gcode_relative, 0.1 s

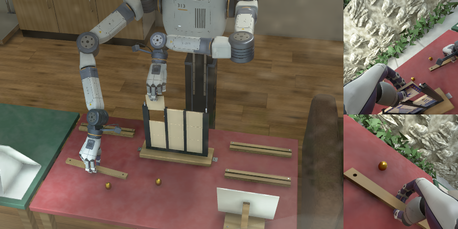R 656 -327 15, 0 0 -100, 99 -13 0, 19, tips 14 29 124, 24 63 125, 6 63 125, -10 43 56, -22 42 51. L 500 -88 315, 4 2 -100, -100 -2 -4, 3, tips 15 -38 124, 24 -55 126, 6 -56 125, -10 -43 56, -22 -41 51. Base. Camera 1880 337 1419, -74 -19 -64, -22 97 -4

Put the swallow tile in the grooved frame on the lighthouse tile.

T1 G91 G1 X0.0 Y0.0 Z0.0 A0.0 B0.0 C0.0 S4.6
T2 G91 G1 X0.1 Y0.6 Z-11.6 A-0.5 B0.0 C0.0 S0.0
